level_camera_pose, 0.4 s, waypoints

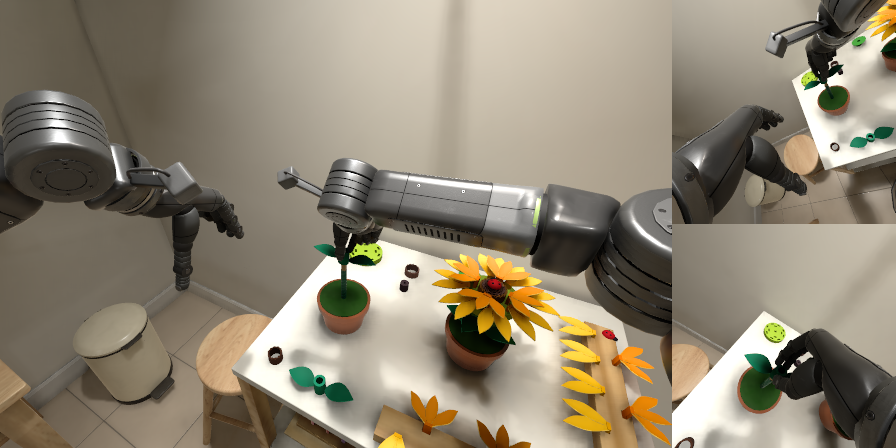R 13 383 468, -17 98 9, 41 -1 91, 14, tips 15 32 124, 24 61 126, 7 61 126, -10 42 61, -21 40 55. L -181 291 347, 1 100 0, -34 0 -94, 96, tips 15 12 123, 21 -106 124, 4 -106 125, -13 -107 122, -28 -104 102. Base. Head 11 32. Camera 1385, 0 57 82, 100 1 0
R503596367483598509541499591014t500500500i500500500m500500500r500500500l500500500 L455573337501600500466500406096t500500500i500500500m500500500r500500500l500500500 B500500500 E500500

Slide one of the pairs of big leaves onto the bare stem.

R503598367483598509541499591001t500503499i500499500m499498499r500499501 L455573337500600499466499406096
